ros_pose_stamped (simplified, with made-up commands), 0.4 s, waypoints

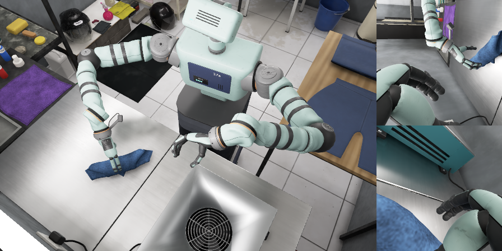R 549 -200 73, 7 7 -100, 70 70 9, 68, tips 12 -1 104, 18 80 105, 3 80 105. L 527 91 308, 63 -21 -75, 19 98 -11, 43, tips 13 -11 104, 17 -67 105, 3 -67 105. Base. Camera 838 258 1051, -48 -24 -85, -43 90 -1
right_pose: {position: {x: 0.5489, y: -0.1996, z: 0.0727}, orientation: {x: 0.383, y: 0.923, z: 0.044, w: 0.018}}
right_gripper: {position: 0.0680}
right_thumb: {thumb_x: 0.0125, thumb_y: -0.0008, thumb_z: 0.1042}
right_index: {index_x: 0.0181, index_y: 0.0798, index_z: 0.1054}
right_middle: {middle_x: 0.0030, middle_y: 0.0797, middle_z: 0.1055}
left_pose: {position: {x: 0.5266, y: 0.0914, z: 0.3080}, orientation: {x: 0.071, y: 0.932, z: -0.086, w: 0.345}}
left_gripper: {position: 0.0435}
left_thumb: {thumb_x: 0.0125, thumb_y: -0.0111, thumb_z: 0.1040}
left_index: {index_x: 0.0175, index_y: -0.0671, index_z: 0.1054}
left_middle: {middle_x: 0.0030, middle_y: -0.0671, middle_z: 0.1050}
base: {forward: 0.0000, left: 0.0000, turn_left: 0.000}

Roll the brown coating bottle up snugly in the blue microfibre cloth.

right_pose: {position: {x: 0.5508, y: -0.1985, z: 0.0763}, orientation: {x: 0.382, y: 0.923, z: 0.042, w: 0.015}}
right_gripper: {position: 0.0800}
right_thumb: {thumb_x: 0.0125, thumb_y: -0.0088, thumb_z: 0.1042}
right_index: {index_x: 0.0181, index_y: 0.0868, index_z: 0.1054}
right_middle: {middle_x: 0.0030, middle_y: 0.0877, middle_z: 0.1055}
left_pose: {position: {x: 0.5289, y: 0.0939, z: 0.3065}, orientation: {x: 0.071, y: 0.932, z: -0.086, w: 0.344}}
left_gripper: {position: 0.0433}
left_thumb: {thumb_x: 0.0126, thumb_y: -0.0108, thumb_z: 0.1042}
left_index: {index_x: 0.0170, index_y: -0.0676, index_z: 0.1053}
left_middle: {middle_x: 0.0030, middle_y: -0.0673, middle_z: 0.1050}
base: {forward: 0.0001, left: -0.0001, turn_left: -0.001}
